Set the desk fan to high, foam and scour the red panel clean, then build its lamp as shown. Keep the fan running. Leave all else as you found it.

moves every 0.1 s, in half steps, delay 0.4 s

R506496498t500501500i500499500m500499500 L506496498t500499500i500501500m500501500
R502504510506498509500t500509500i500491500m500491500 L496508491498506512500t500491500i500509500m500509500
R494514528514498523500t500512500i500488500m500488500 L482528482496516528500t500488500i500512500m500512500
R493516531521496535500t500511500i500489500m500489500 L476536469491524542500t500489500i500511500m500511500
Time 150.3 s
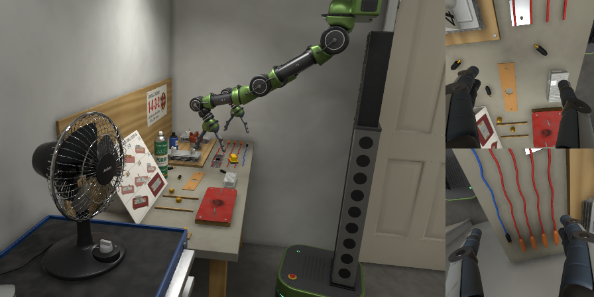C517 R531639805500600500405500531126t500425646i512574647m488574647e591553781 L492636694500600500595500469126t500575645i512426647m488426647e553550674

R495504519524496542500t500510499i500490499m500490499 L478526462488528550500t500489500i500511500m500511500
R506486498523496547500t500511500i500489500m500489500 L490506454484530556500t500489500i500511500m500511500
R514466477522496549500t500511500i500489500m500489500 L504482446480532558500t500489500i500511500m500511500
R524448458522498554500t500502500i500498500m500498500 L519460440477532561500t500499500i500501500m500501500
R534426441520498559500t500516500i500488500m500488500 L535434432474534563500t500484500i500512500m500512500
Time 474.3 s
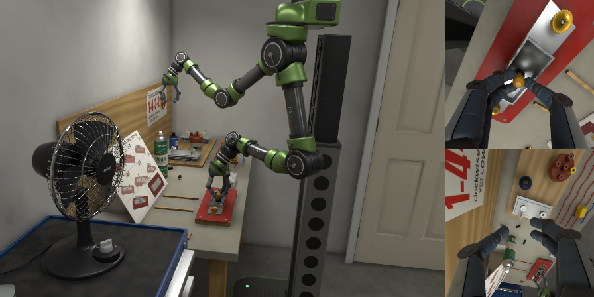C517 R432585747500600499596500527035t500474645i512525647m488525646e511573711 L504657595499600498408499461010t500514645i512486646m488490646e578598538

hold
hold
hold
hold
hold
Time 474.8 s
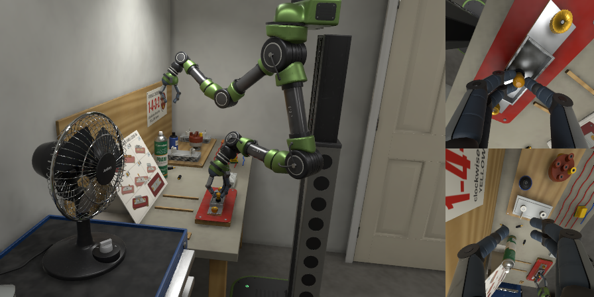C517 R432585747500600499596500527035t500474645i512525647m488525646e511573711 L504657595499600498408499461010t500514645i512486646m488490646e578598538

hold
hold
hold
hold
hold
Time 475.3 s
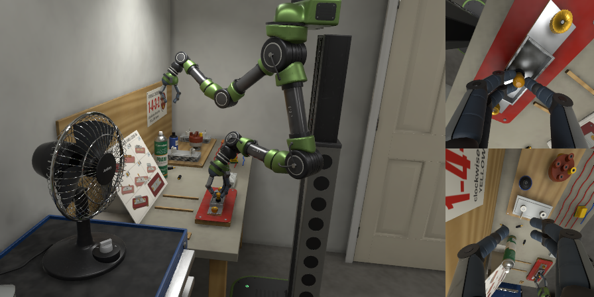C517 R432585747500600499596500527035t500474645i512525647m488525646e511573711 L504657595499600498408499461010t500514645i512486646m488490646e578598538

hold
hold
hold
hold
hold
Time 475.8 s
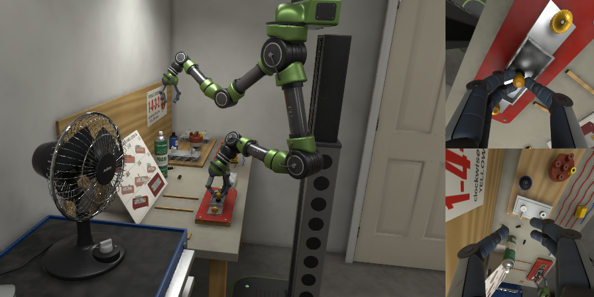C517 R432585747500600499596500527035t500474645i512525647m488525646e511573711 L504657595499600498408499461010t500514645i512486646m488490646e578598538

hold
hold
hold
hold
Lt500495498
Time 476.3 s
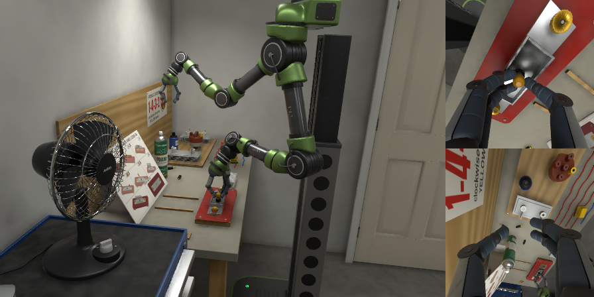C517 R432585747500600499596500527035t500474645i512525647m488525646e511573711 L504657595499600498408499461010t500514645i512486646m488490646e578598538

Lt500498499i500503499m500501499
Lt500501500i500499500m500499500
Lt500502500i500498500m500498500
Lt500503500i500497500m500497500
Lt500504500i500496500m500496500
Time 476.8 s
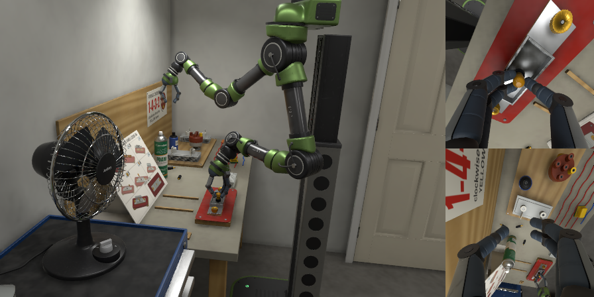C517 R432585747500600499596500527035t500474645i512525647m488525646e511573711 L504657595499600498408499461010t500515645i512486646m488490646e578598538

Lt500507500i500492500m500488500
Li500494500m500490500
Lt500506500i500497500
hold
Lt500504501
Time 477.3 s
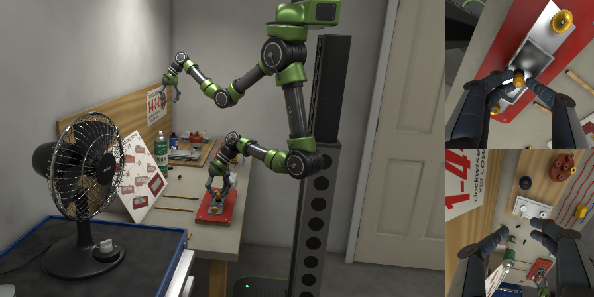C517 R432585747500600499596500527035t500474645i512525647m488525646e511573711 L504657595499600498408499461018t500519645i512482646m488486646e578598538

hold
hold
hold
hold
Lt500501500
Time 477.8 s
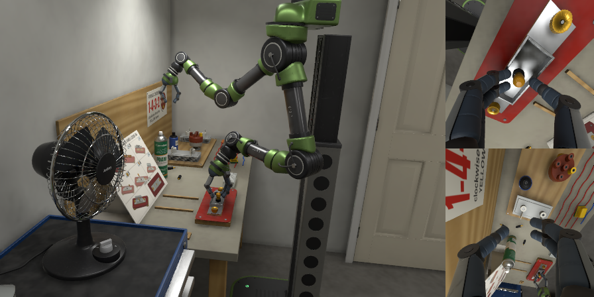C517 R432585747500600499596500527035t500474645i512525647m488525646e511573711 L504657595499600498408499461030t500525645i512478646m488477646e578598538

hold
hold
Lt500500501
hold
hold
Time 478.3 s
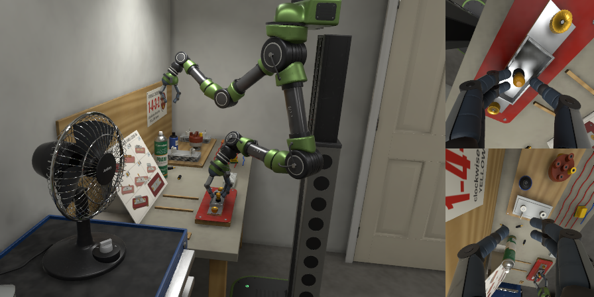C517 R432585747500600499596500527035t500474645i512525647m488525646e511573711 L504657595499600498408499461031t500525645i512478646m488477646e578598538

hold
hold
Lt500500499
hold
hold
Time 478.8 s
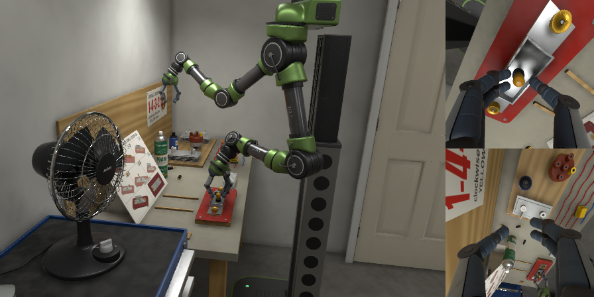C517 R432585747500600499596500527035t500474645i512525647m488525646e511573711 L504657595499600498408498461030t500525646i512478646m488477646e578598538

Lt500499500
hold
hold
hold
hold
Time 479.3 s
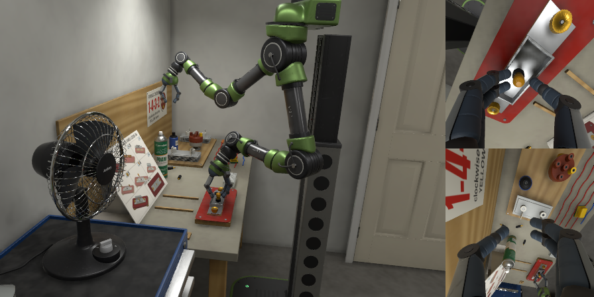C517 R432585747500600499596500527035t500474645i512525647m488525646e511573711 L504657595499600498408499461030t500525645i512478646m488477646e578598538

hold
Lt500499500
hold
hold
hold
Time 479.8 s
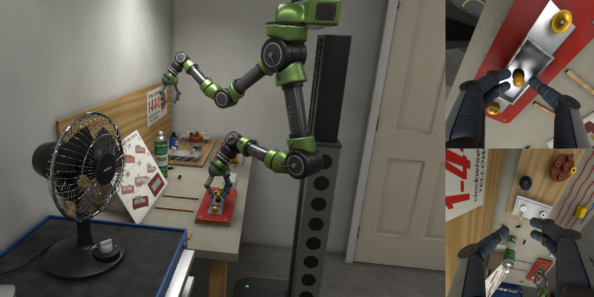C517 R432585747500600499596500527035t500474645i512525647m488525646e511573711 L504657595499600498408498461030t500524645i512478646m488477646e578598538

hold
hold
hold
hold
hold
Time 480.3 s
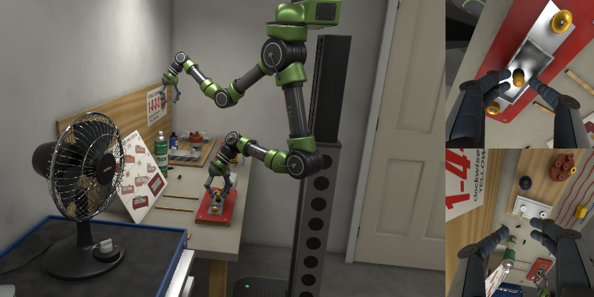C517 R432585747500600499596500527035t500474645i512525647m488525646e511573711 L504657595499600498408498461029t500524645i512478646m488477646e578598538

hold
L502490498
L502478498
L501466496
L502464498501500496500
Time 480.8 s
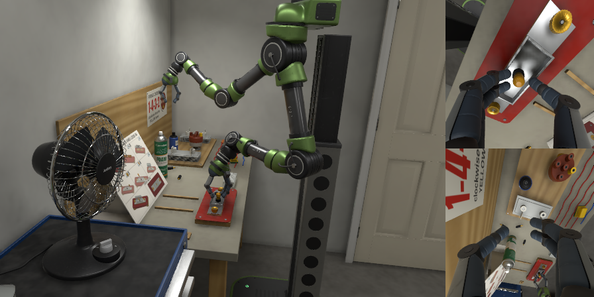C517 R432585747500600499596500527035t500474645i512525647m488525646e511573711 L504657595499600498408498461029t500524645i512478646m488477646e578598538

L508472500510500480500t500501500
L517478505519500460500
L522482508525498448500
L522484508526500446500
L515494505519500462500
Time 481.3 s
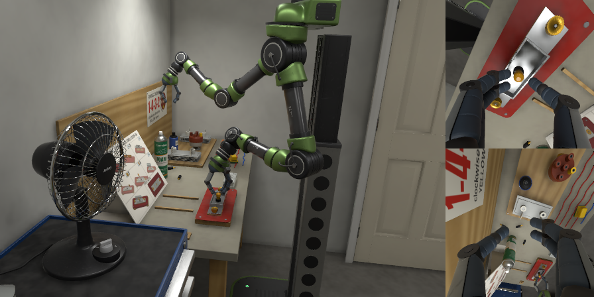C517 R432585747500600499596500527035t500474645i512525647m488525646e511573711 L505652594501600498408500461029t500524645i512478646m488477646e578598538

L509502502
L506504499
hold
hold
hold
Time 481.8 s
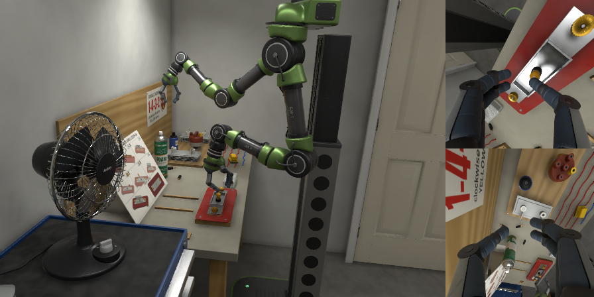C517 R432585747500600499596500527035t500474645i512525647m488525646e511573711 L509649596534593514414537464030t500524645i512478646m488477646e578601548

hold
hold
hold
hold
hold
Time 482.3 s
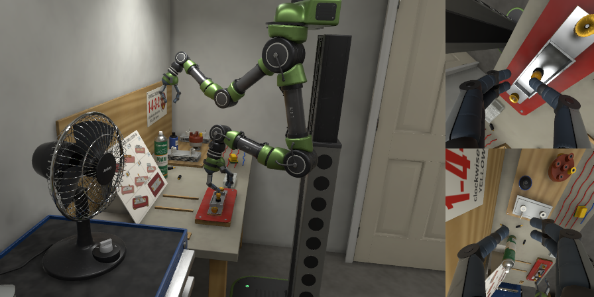C517 R432585747500600499596500527035t500474645i512525647m488525646e512573711 L509649596535593515415538464030t500524645i512478646m488477646e578601549

hold
Lt500500501
hold
hold
hold
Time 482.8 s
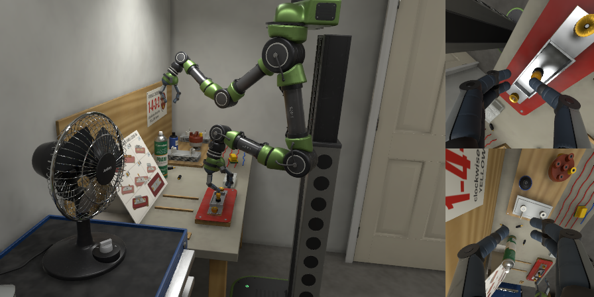C517 R432585747500600499596500527035t500474645i512525647m488525646e511573711 L509649596535593515415538464030t500524645i512478646m488477646e578601549

hold
Lt500501500
hold
hold
Lt500501500
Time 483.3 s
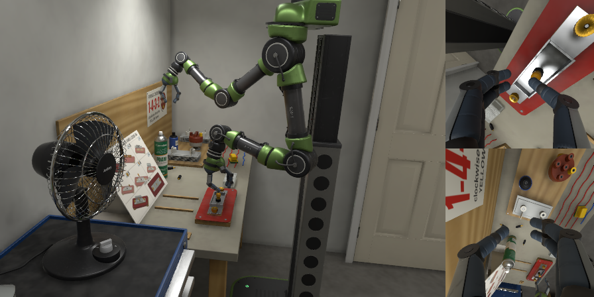C517 R432585747500600499596500527035t500474645i512525647m488525646e511573711 L509649596535593515415538464029t500523646i512478646m488477646e578601549

hold
Lt500502500
hold
hold
hold
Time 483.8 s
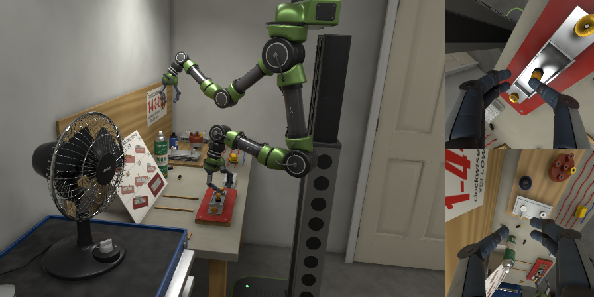C517 R432585747500600499596500527035t500474645i512525647m488525646e511573711 L509649596535593515415538464029t500524646i512478646m488477646e578601549

hold
hold
hold
hold
hold
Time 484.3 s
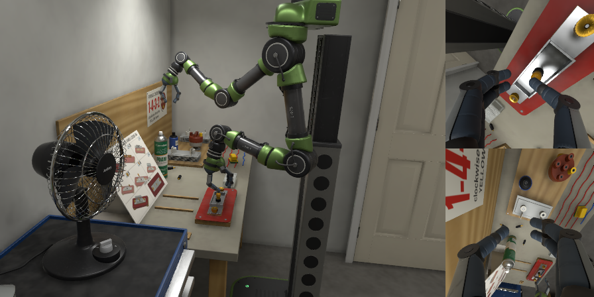C517 R432585747500600499596500527035t500474645i512525647m488525646e511573711 L509649596535593515415538464030t500524645i512478646m488477646e578601549

hold
hold
hold
hold
hold
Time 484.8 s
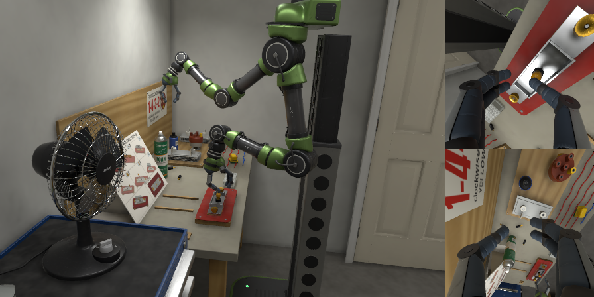C517 R432585747500600499596500527035t500474645i512525647m488525646e511573711 L509649596535593515415538464030t500524645i512478646m488477646e578601549

hold
hold
hold
L502504498
L502510498
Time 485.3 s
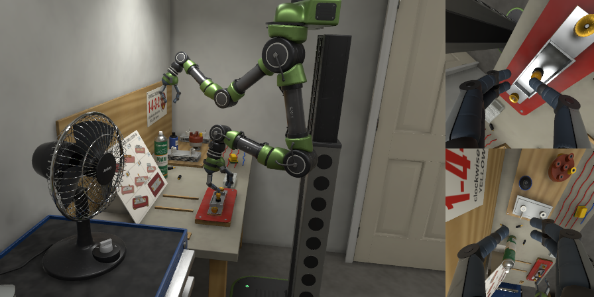C517 R432585747500600499596500527035t500474645i512525647m488525646e511573711 L509649596535593515415538464030t500524645i512478646m488477646e578601549

L502514500
L502518500
L504522499
L504524497t500507503
L504524497t500510504
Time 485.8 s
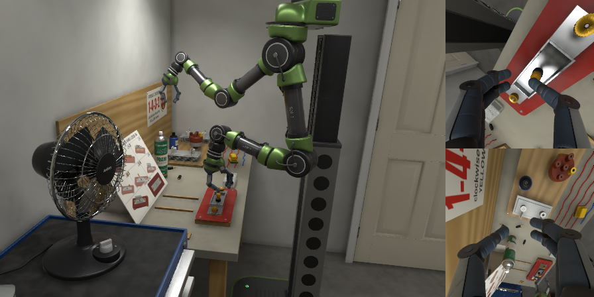C517 R432585747500600499596500527035t500474645i512525647m488525646e511573711 L509650596535593515415537464028t500522645i512478646m488477646e578601549

L504524497t500514505
L504524497t500518506
L506526497t500522506
L506526497t500525507
L506528497t500528507
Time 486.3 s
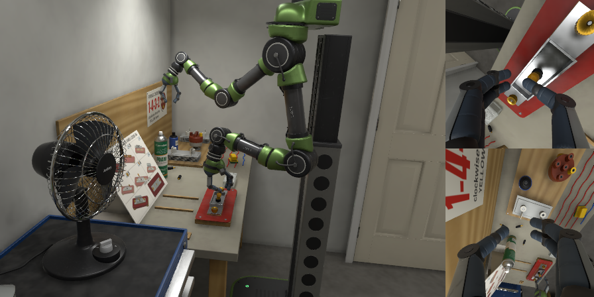C517 R432585747500600499596500527035t500474645i512525647m488525646e511573711 L509652597534593514414537464018t500513642i512478646m488477646e578601549

L506530497t500532508
Lt500535508
L507530497t500538508
Lt500540508
Lt500542507
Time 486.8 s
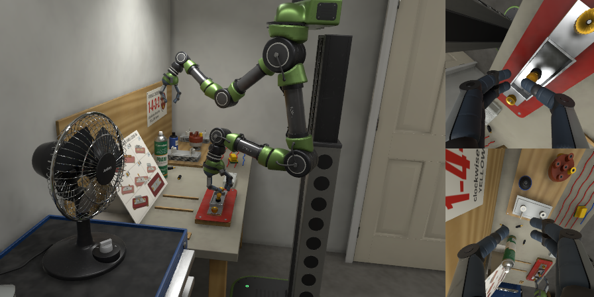C517 R433585747500600499596500527035t500474645i512525647m488525646e511573711 L509652597533593514414536464016t500511641i512478646m488477646e578601549

L507532497t500543507
Lt500545506
Lt500546506
Lt500545506
hold
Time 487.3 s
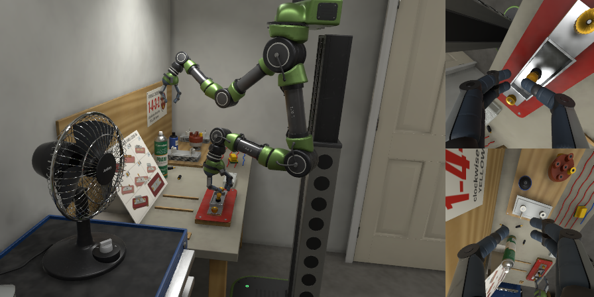C517 R433585747500600499596500527035t500474645i512525647m488525646e511573711 L509652597533593514414536464017t500511641i512478646m488477646e578601549

hold
hold
hold
hold
hold
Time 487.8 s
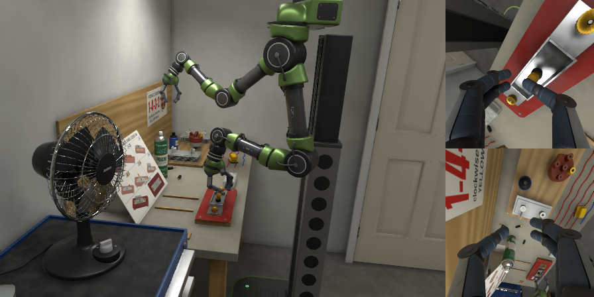C517 R433585747500600499596500527035t500474645i512525647m488525646e511573711 L509652597533593514414536464018t500513641i512478646m488477646e578601549

hold
hold
hold
hold
hold
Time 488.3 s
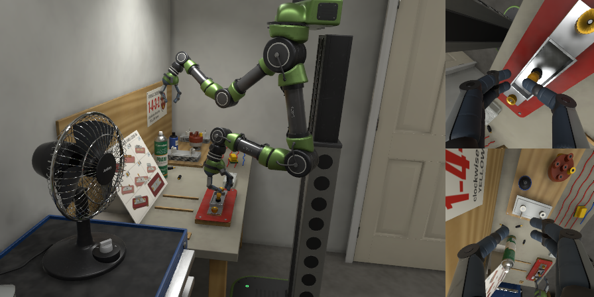C517 R433585747500600499596500527035t500474645i512525647m488525646e511573711 L509652597533593514414536464018t500513641i512478646m488477646e578601549

hold
hold
hold
hold
hold
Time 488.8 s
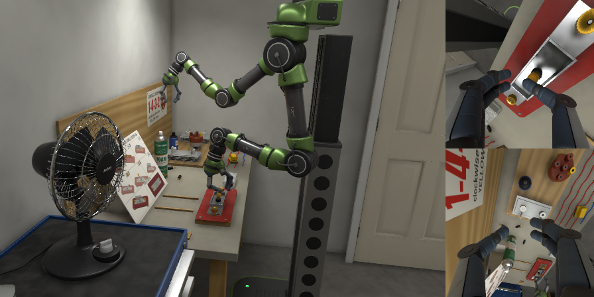C517 R433585747500600499596500527035t500474645i512525647m488525646e511573711 L509652597533593514414536464018t500513641i512478646m488477646e578601549

hold
hold
hold
hold
hold
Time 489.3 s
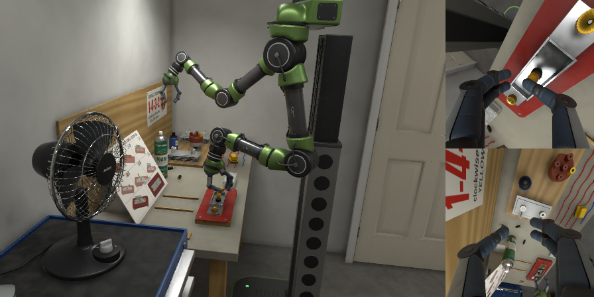C517 R433585747500600499596500527035t500474645i512525647m488525646e511573711 L509652597533593514414536464018t500513641i512478646m488477646e578601549

hold
hold
hold
hold
hold
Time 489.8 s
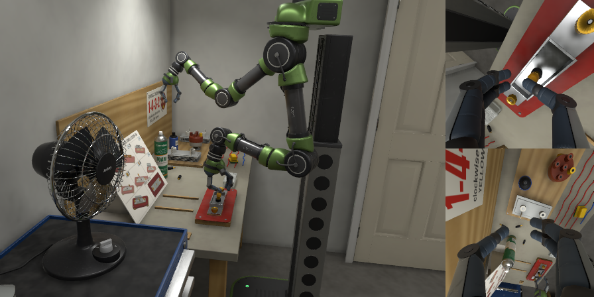C517 R433585747500600499596500527035t500474645i512525647m488525646e511573711 L509652597533593514414536464018t500513641i512478646m488477646e578601549

hold
hold
hold
hold
hold
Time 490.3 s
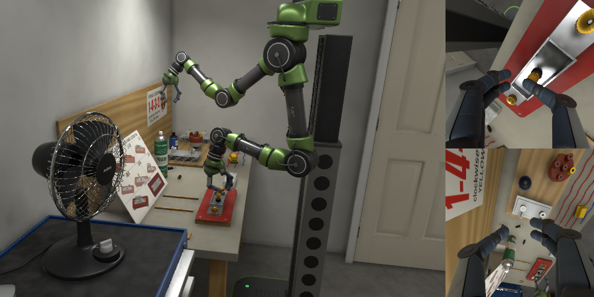C517 R433585747500600499596500527035t500474645i512525647m488525646e511573711 L509652597533593514414536464019t500513641i512478646m488477646e578601549

hold
hold
hold
hold
hold
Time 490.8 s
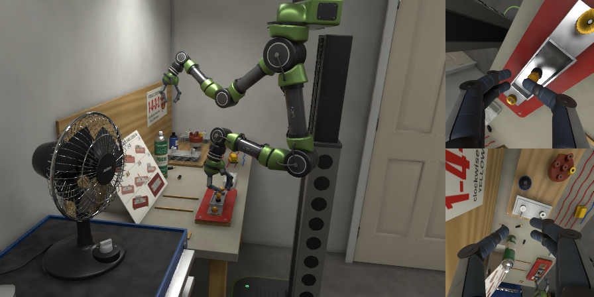C517 R433585747500600499596500527035t500474645i512525647m488525646e511573711 L509652597533593514414536464019t500513641i512478646m488477646e578601549

hold
hold
hold
hold
hold
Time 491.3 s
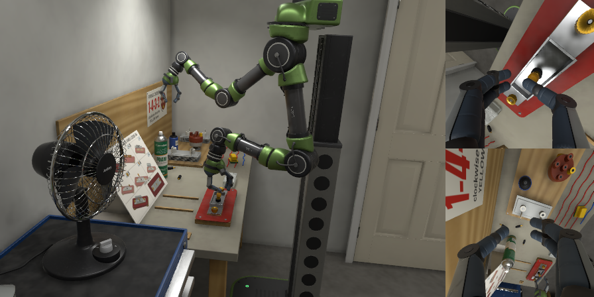C517 R433585747500600499596500527035t500474645i512525647m488525646e511573711 L509652597533593514414536464019t500513641i512478646m488477646e578601549

hold
hold
hold
hold
hold
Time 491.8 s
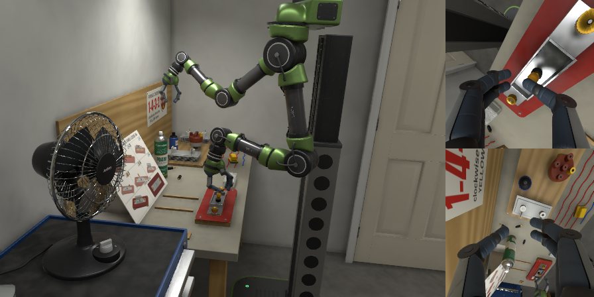C517 R433585747500600499596500527035t500474645i512525647m488525646e511573711 L509652597533593514414536464019t500513641i512478646m488477646e578601549

hold
hold
hold
hold
hold
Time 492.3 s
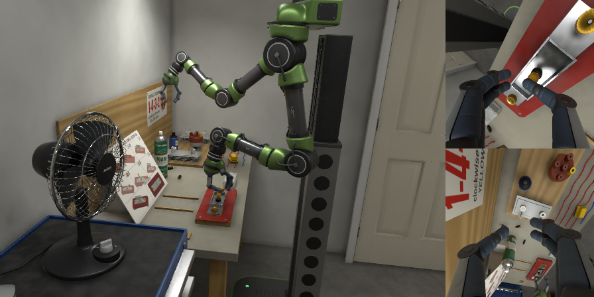C517 R433585747500600499596500527035t500474645i512525647m488525646e511573711 L509652597533593514414536464019t500513641i512478646m488477646e578601549

hold
hold
hold
hold
hold
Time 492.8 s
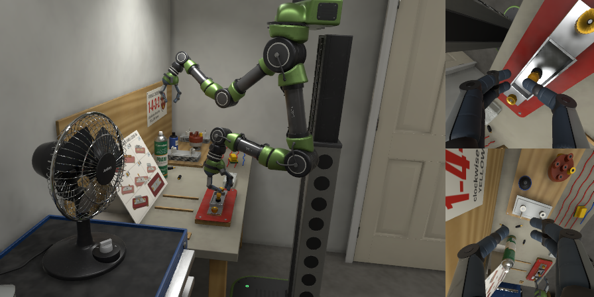C517 R433585747500600499596500527035t500474645i512525647m488525646e511573711 L509652597533593514414536464019t500513641i512478646m488477646e578601549

hold
hold
hold
hold
hold
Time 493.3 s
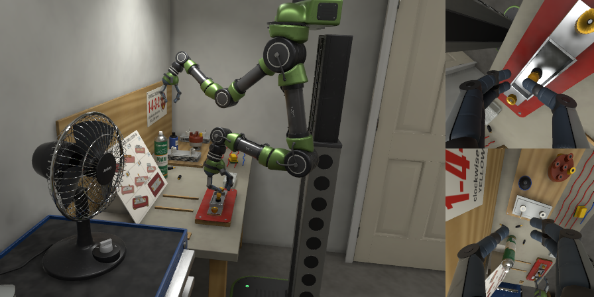C517 R433585747500600499596500527035t500474645i512525647m488525646e511573711 L509652597533593514414536464019t500513641i512478646m488477646e578601549

hold
hold
L503534493
L501534494
L499534492
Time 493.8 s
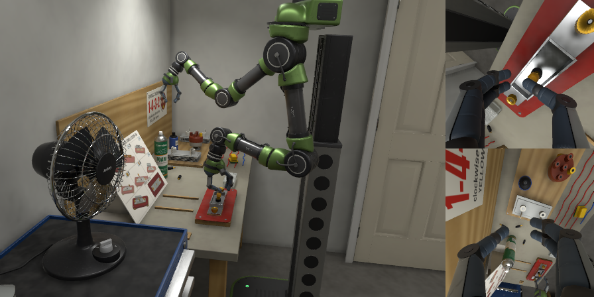C517 R433585747500600499596500527035t500474645i512525647m488525646e511573711 L509652597533593514414536464019t500513641i512478646m488477646e578601549

hold
L501534494
hold
hold
hold
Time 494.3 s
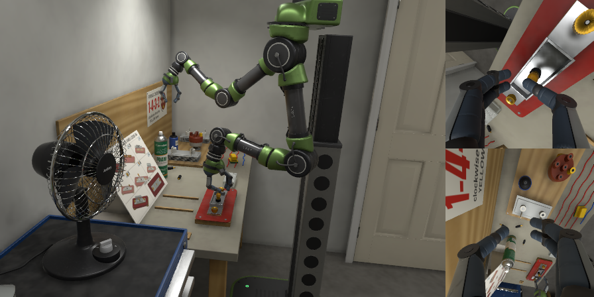C517 R433585747500600499596500527035t500474645i512525647m488525646e511573711 L508652596533593514414536464019t500513641i512478646m488477646e578601549

hold
hold
hold
hold
hold
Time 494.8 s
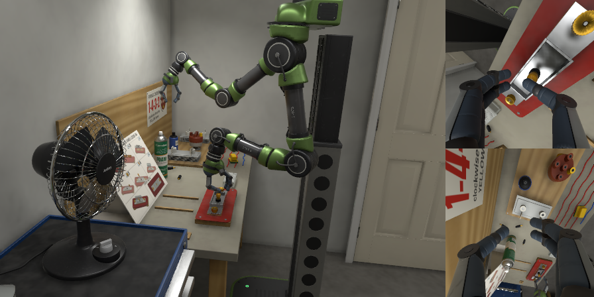C517 R433585747500600499596500527035t500474645i512525647m488525646e511573711 L508652596533593514414536464019t500513641i512478646m488477646e578601549

hold
hold
hold
hold
hold
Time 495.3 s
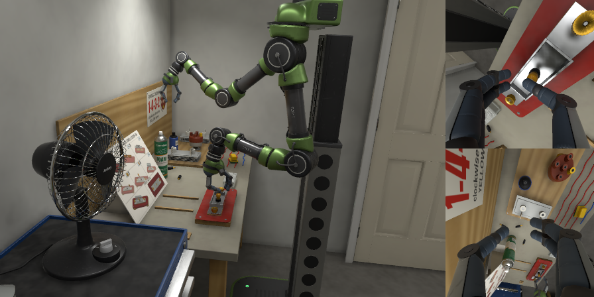C517 R433585747500600499596500527035t500474645i512525647m488525646e511573711 L508652596533593514414536464019t500513641i512478646m488477646e578601549

hold
hold
hold
hold
hold
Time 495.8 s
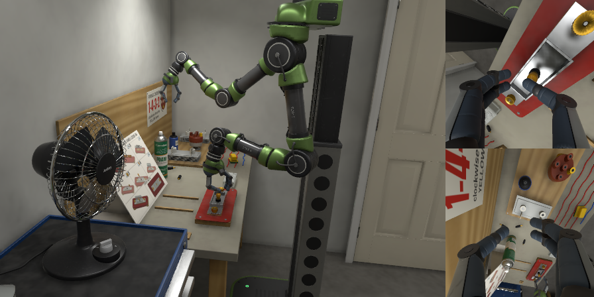C517 R433585747500600499596500527035t500474645i512525647m488525646e511573711 L508652596533593514414536464019t500513641i512478646m488477646e578601549

hold
hold
hold
hold
hold
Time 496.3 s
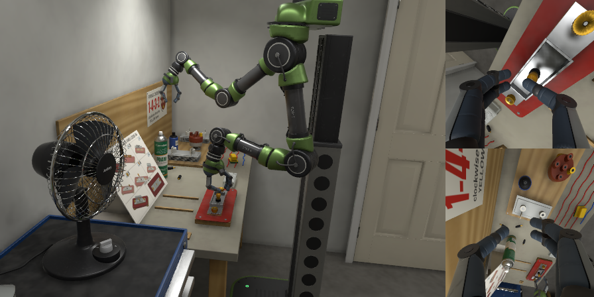C517 R433585747500600499596500527035t500474645i512525647m488525646e511573711 L508652596533593514414536464019t500513641i512478646m488477646e578601549

hold
hold
hold
L504518497
L506500497501500494500
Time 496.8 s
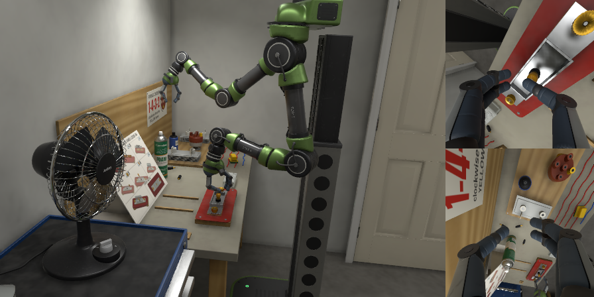C517 R433585747500600499596500527035t500474645i512525647m488525646e511573711 L508652596533593514414536464019t500513641i512478646m488477646e578601549

L506484497
L501476494500502498500
L490488490493502516500
L488506488482500534500t500504500
L486514490475500552500t500478499
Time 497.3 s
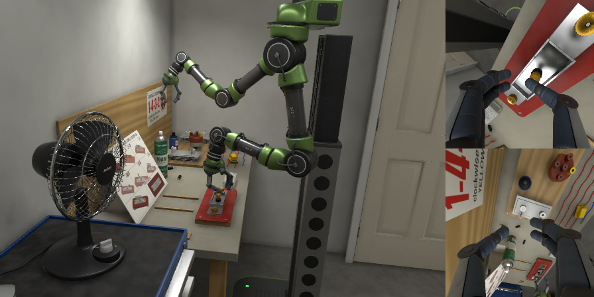C517 R433585747500600499596500527035t500474645i512525647m488525646e511573711 L509651596534593514415537464025t500519644i512478646m488477646e578601549

L488518492476502554500t500473498
L491524496483502540500t500481498
L495530497t500490499
L498532498
L500532498
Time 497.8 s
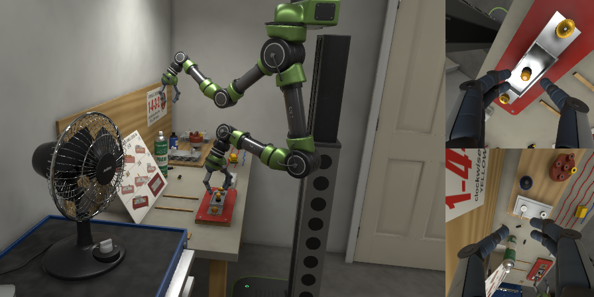C517 R432585746500600499596500527035t500474645i512525647m488525646e511573711 L506650594515599504409515461044t500538647i512478646m488477646e579600544

L502522500
hold
hold
hold
hold
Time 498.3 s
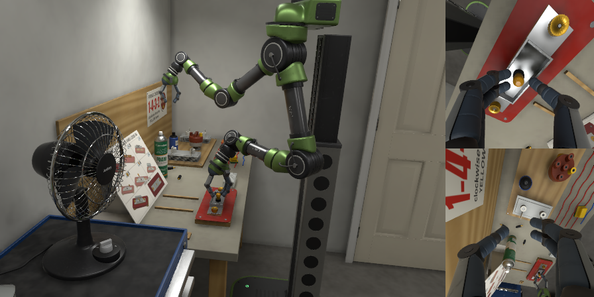C517 R432585747500600499596500527035t500474645i512525647m488525646e511573711 L505656594502600498408501461029t500524646i512478646m488477646e579598538

hold
hold
hold
hold
hold
